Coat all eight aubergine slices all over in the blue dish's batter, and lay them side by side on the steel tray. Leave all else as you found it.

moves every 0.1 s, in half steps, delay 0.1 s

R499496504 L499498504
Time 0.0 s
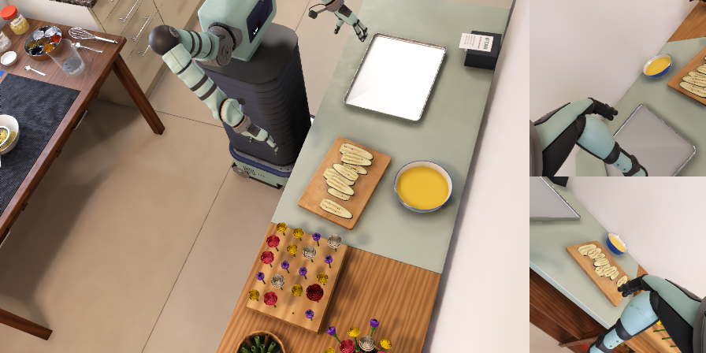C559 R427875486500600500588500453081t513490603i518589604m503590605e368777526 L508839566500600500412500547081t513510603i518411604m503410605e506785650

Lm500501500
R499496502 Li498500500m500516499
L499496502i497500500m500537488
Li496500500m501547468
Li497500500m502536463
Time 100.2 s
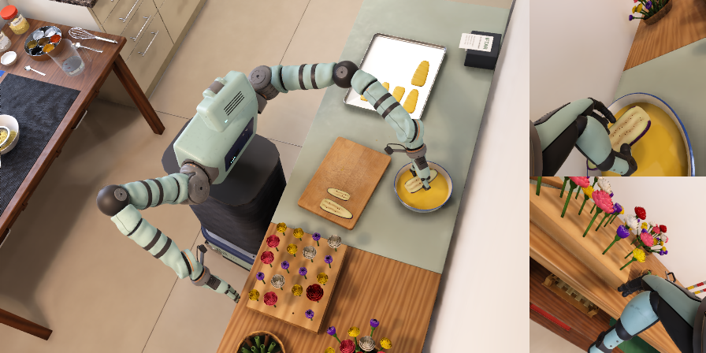C559 R389907369496600503585505448081t513490603i518589604m503590605e327812411 L557902452499600500453499588025t514486591i513434592m505463555e501846528

hold
hold
Lt499496499i501504499m500499499
hold
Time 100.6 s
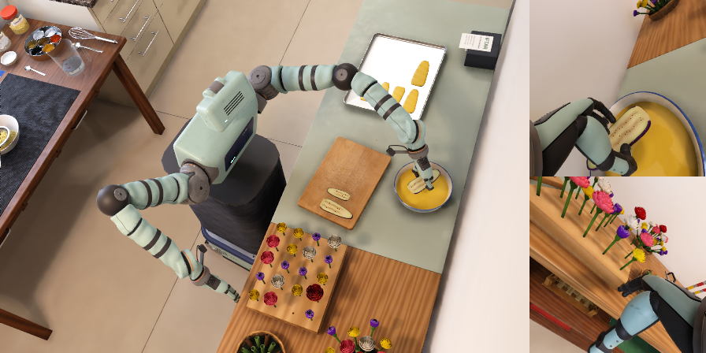C559 R389907369496600503585505448081t513490603i518589604m503590605e327812411 L557902452499600500452500588025t513486591i513434592m505463555e501846528

hold
L497498503
hold
hold
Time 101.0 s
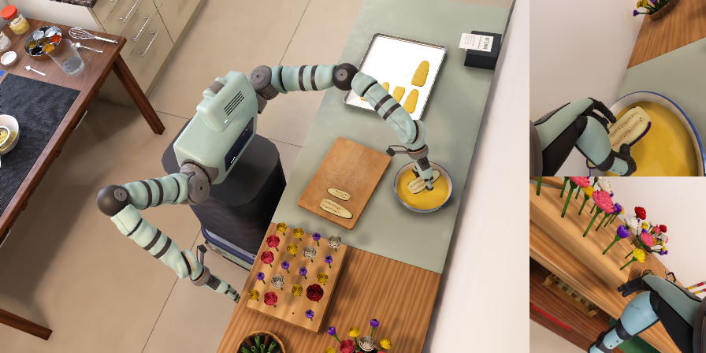C559 R389907369496600503585505448081t513490603i518589604m503590605e327812411 L557903452500600500452500588026t513486591i514434592m505462554e501846528

L496524505
L495550503
L495560503
L495556503498500499500
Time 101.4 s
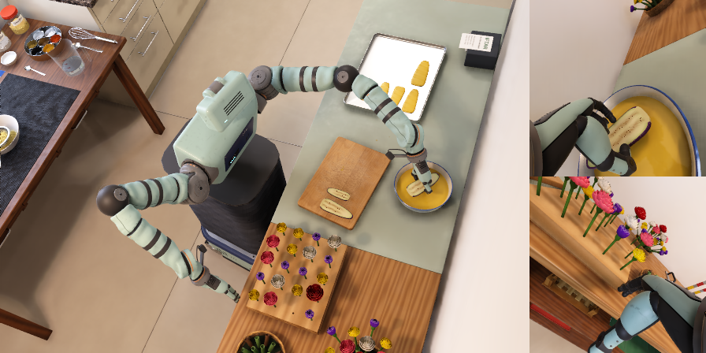C559 R389907369496600503585505448081t513490603i518589604m503590605e327812411 L557912452499600500453500588026t513486591i514434592m505462554e502851528

L495542503
L497526503
hold
hold
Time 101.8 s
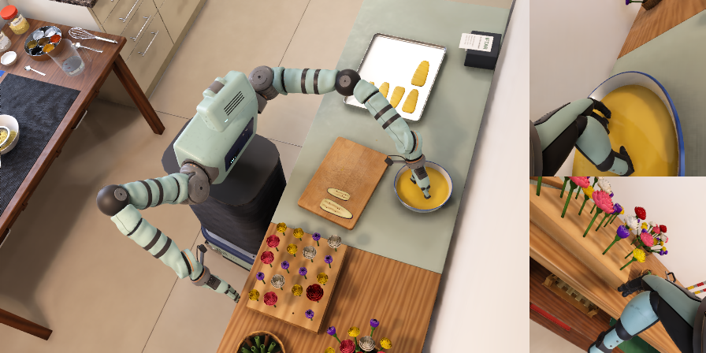C559 R389907369496600503585505448081t513490603i518589604m503590605e327812411 L556919452500600500453500588026t513486591i514434592m505462554e503854528

L497494503
L497492503
hold
L499494502
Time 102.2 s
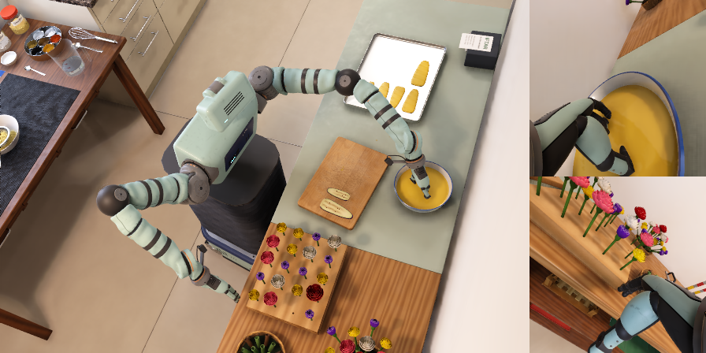C559 R389907369496600503585505448081t513490603i518589604m503590605e327812411 L556918452500600500453500588026t513486591i514434592m505462554e502854528

L499494502
L497492503
hold
L497494503
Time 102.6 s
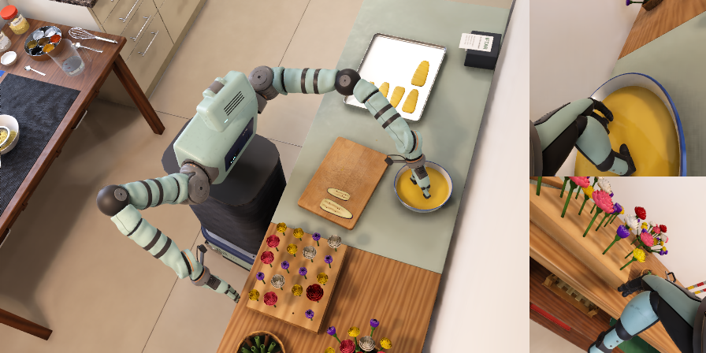C559 R389907369496600503585505448081t513490603i518589604m503590605e327812411 L556917452500600500453500588026t513486591i514434592m505462554e502853528

L497494503
L499492502
L499492502e497498492
hold
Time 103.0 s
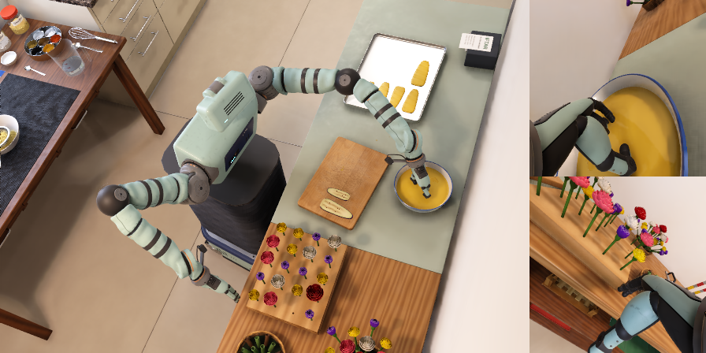C559 R389907369496600503585505448081t513490603i518589604m503590605e327812411 L557917452500600500453500588026t513486591i514434592m505462554e502853528

L497494503
L497494503
L497492503
hold
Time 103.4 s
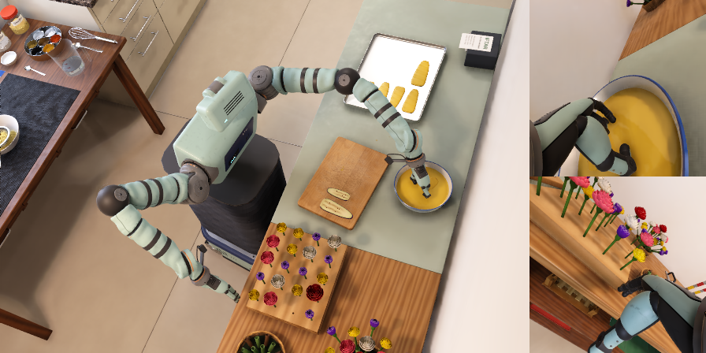C559 R389907369496600503585505448081t513490603i518589604m503590605e328812411 L556916452500600500453500588026t513486591i514434592m505462554e502852528

L497494503
L499494502
L499492502
hold
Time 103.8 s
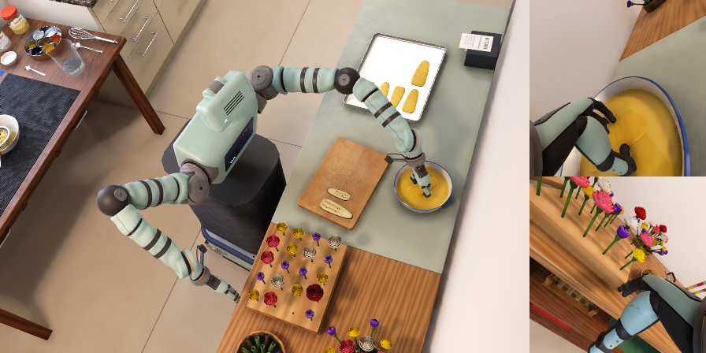C559 R389907369496600503585505448081t513490603i518589604m503590605e327812411 L556915452500600500453500588026t513486591i514434592m505462554e502852528

L499494504
L499494504
L497492503
hold
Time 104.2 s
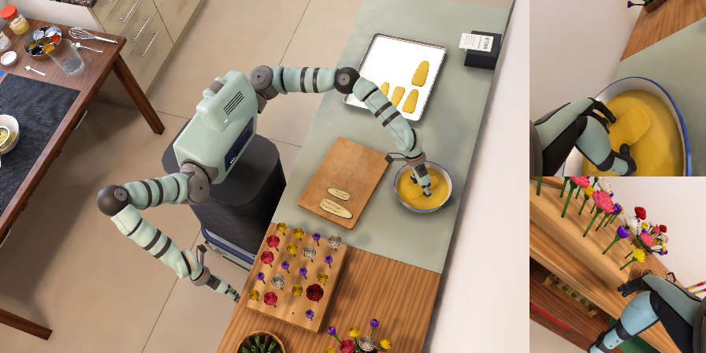C559 R389907369496600503585505448081t513490603i518589604m503590605e327812411 L557914452500600500453500588026t513486591i514434592m505462554e502851528

L499494502
L499492502
hold
L497492503
